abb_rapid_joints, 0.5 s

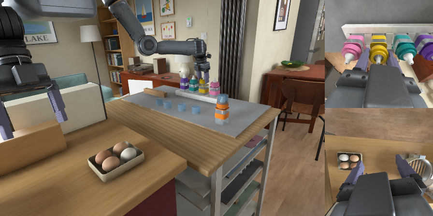R joints -12 -8 20 130 -12 -97 -10, 385 -342 279, 33 -9 -94, -2 -100 9, 94. L joints 22 11 47 67 56 -72 142, 371 654 136, 4 19 -98, -91 41 4, 52. Torso joints 714. Base. Camera 805 -491 436, -52 77 -37, 84 53 -7
T_ROB_R: MoveAbsJ [-11.5,-8.3,20.1,130.3,-12.4,-96.8,-10.0], vmax, fine, tool0;
T_ROB_R: g_MoveTo 94.0;
T_ROB_L: MoveAbsJ [22.3,11.1,47.0,66.8,55.7,-72.2,141.8], vmax, fine, tool0;
T_ROB_L: g_MoveTo 52.5;
Set_torso [714.5];
Set_base [0.0,0.0,0.0];

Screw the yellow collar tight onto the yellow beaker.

T_ROB_R: MoveAbsJ [-11.5,-8.4,20.3,130.3,-12.3,-96.9,-10.2], vmax, fine, tool0;
T_ROB_L: MoveAbsJ [26.7,17.9,46.8,54.5,55.4,-79.1,141.7], vmax, fine, tool0;
T_ROB_L: g_MoveTo 46.4;
